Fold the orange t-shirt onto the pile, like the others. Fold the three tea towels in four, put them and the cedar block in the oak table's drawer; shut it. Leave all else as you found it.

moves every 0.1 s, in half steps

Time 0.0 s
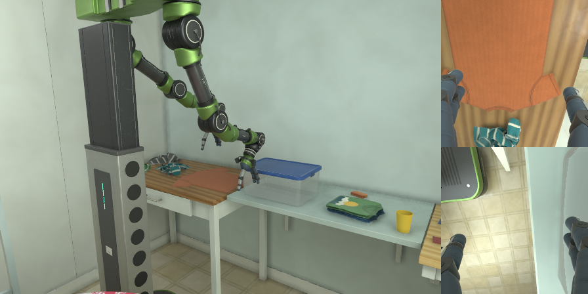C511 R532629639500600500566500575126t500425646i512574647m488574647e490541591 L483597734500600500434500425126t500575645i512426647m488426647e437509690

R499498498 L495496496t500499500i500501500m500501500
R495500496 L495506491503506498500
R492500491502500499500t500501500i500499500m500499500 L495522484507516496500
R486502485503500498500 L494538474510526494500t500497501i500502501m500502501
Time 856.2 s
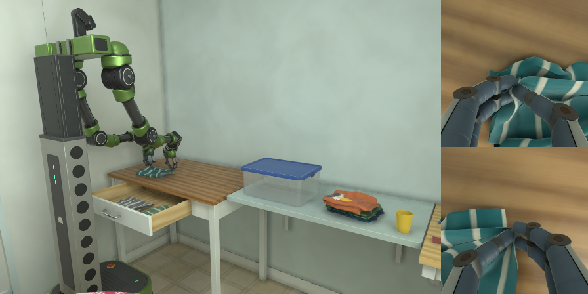C511 R413646790511598515590496457000t500491646i512506647m488506648e393571694 L370646811505599512589501454000t500506642i512493644m488494645e304581740

R506510522501492495500 L499508505501488497500
R502506511
hold
hold
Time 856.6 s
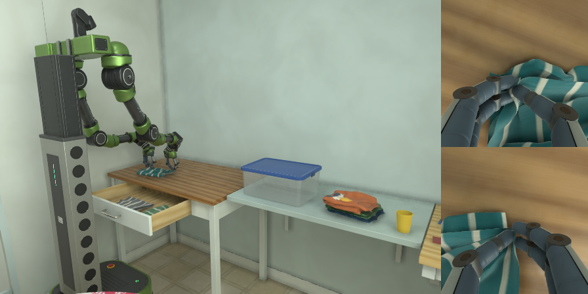C511 R414647793513598516591494460000t500491646i512506647m488506648e394569698 L370647812506599512591500458000t500506642i512493644m488494645e304581740

hold
R501500506 L499500503497494502500
R502504515 L499504510494490506500
R503506521 L499506514492488507500
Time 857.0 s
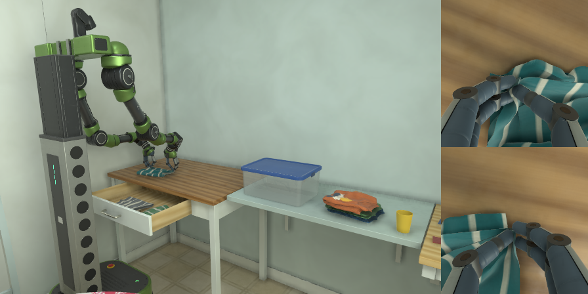C511 R414648795513598516591494460000t500491646i512506647m488506648e394568700 L370648813504599510592500461000t500506642i512493644m488494645e305581741

R502508520 L498508513492488507500
R502508515 L499508510
R499508510 L499508505
R500506507 L498510504498498501500
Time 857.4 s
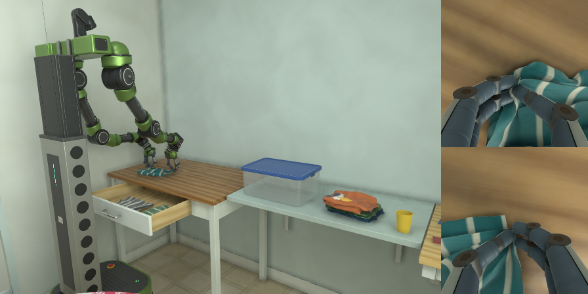C511 R415649798513598516591494460000t500491646i512506647m488506648e396564704 L370650814501600507594501465000t500506642i512493644m488494645e306580744

R499506503 L497508502
R500504500 L493506504t500489494i500509496m500510495
L490502503t500501500i500499500m500499500
L489500504t500512503i500490502m500489502
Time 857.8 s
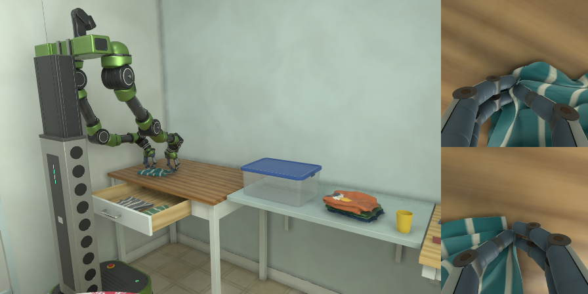C511 R415650798513598516591494460000t500491646i512506647m488505647e396562706 L369651815501600507594501466000t500507642i512492645m488493645e307579745

L489498502t500511504i500491502m500490502
L489498502t500517504i500486502m500485502
L491496501t500507502i500494501m500494501
L493496500t500510500i500493500m500493500
